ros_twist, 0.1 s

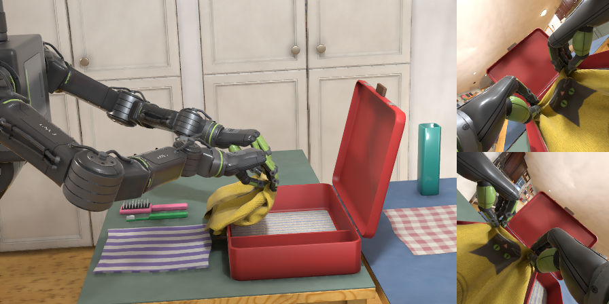R 605 -64 145, 54 18 -82, 74 36 56, 0, tips 17 48 120, 18 63 127, 3 53 125, -12 49 122, -28 52 109. L 609 58 145, 54 -19 -82, -74 36 -57, 0, tips 17 -37 124, 22 -52 126, 9 -52 127, -13 -47 122, -28 -49 109. Base. Camera 470 -1601 672, 3 96 -28, 100 -5 -5

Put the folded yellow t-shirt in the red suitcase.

right_twist: {linear: {x: 0.038, y: 0.003, z: -0.043}, angular: {x: -0.01, y: 0.04, z: 0.02}}
right_gripper: {position: 0.000}
right_thumb: {thumb_x: 0.000, thumb_y: 0.000, thumb_z: 0.000}
right_index: {index_x: 0.000, index_y: 0.000, index_z: 0.000}
right_middle: {middle_x: 0.000, middle_y: 0.000, middle_z: 0.000}
right_ring: {ring_x: 0.000, ring_y: 0.000, ring_z: 0.000}
right_little: {little_x: 0.000, little_y: 0.000, little_z: 0.000}
left_twist: {linear: {x: 0.043, y: -0.001, z: -0.041}, angular: {x: -0.01, y: 0.04, z: 0.00}}
left_gripper: {position: 0.000}
left_thumb: {thumb_x: 0.000, thumb_y: 0.000, thumb_z: 0.000}
left_index: {index_x: 0.000, index_y: 0.000, index_z: 0.000}
left_middle: {middle_x: 0.000, middle_y: 0.000, middle_z: 0.000}
left_ring: {ring_x: 0.000, ring_y: 0.000, ring_z: 0.000}
left_little: {little_x: 0.000, little_y: 0.000, little_z: 0.000}
cmd_vel: {linear: {x: 0.000, y: 0.000}, angular: {z: 0.00}}
